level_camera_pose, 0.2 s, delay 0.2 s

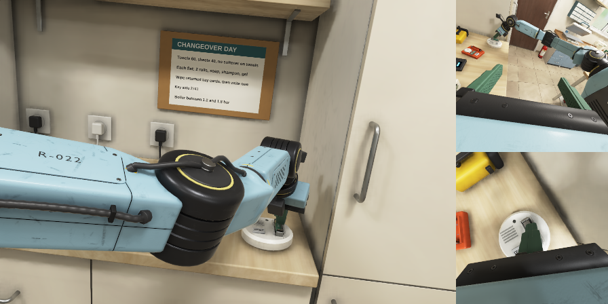R 157 332 694, 21 83 51, 93 0 -38, 0. L -482 47 610, 89 31 -33, -29 -17 -94, 110. Camera 390, 3 26 97, 100 -10 0
R539583424521583551593500462000 L380512403589531467471483406110

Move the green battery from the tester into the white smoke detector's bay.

R539582424522584549592498461015
